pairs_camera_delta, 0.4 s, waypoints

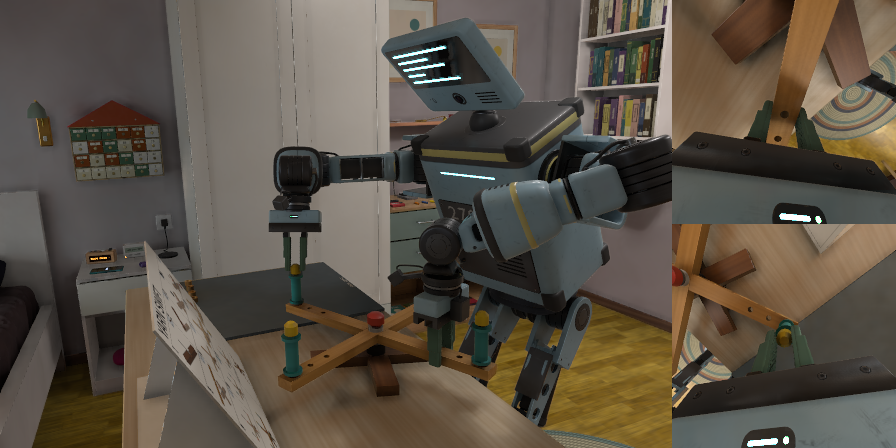R -89 91 1098, 0 100 -3, -100 0 7, 21. L 186 232 886, 3 98 22, 66 -18 73, 32. Base. Camera 482, -3 -98 -22

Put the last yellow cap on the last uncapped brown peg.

R: position x=+0 y=+1 z=+0 rotation rx=+0.1 ry=+0.0 rz=-0.1 grip=+13 | L: position x=-1 y=+0 z=-1 rotation rx=+0.4 ry=+0.0 rz=+0.2 grip=+14 | base forward=+0 left=+0 turn_left=+0.0
